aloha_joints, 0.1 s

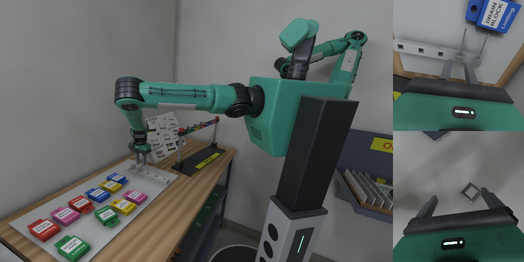R joints 155 34 -121 138 -69 114 -94, 362 -284 552, 25 -78 -57, 25 63 -74, 110. L joints 44 94 -80 100 86 -54 -30, 368 629 82, 0 0 -100, 62 79 0, 32. Torso joints 794. Base. Camera -608 605 608, 91 -27 -31, -25 -96 9
[0.772, 1.636, -1.405, 1.750, 1.501, -0.939, -0.525, 0.29, 2.712, 0.588, -2.107, 2.406, -1.206, 1.991, -1.640, 1.00, 0.794, 0.000, 0.000, 0.000]

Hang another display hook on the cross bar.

[0.769, 1.639, -1.406, 1.749, 1.496, -0.930, -0.534, 0.29, 2.712, 0.589, -2.107, 2.406, -1.207, 1.991, -1.640, 1.00, 0.794, 0.000, 0.000, 0.000]
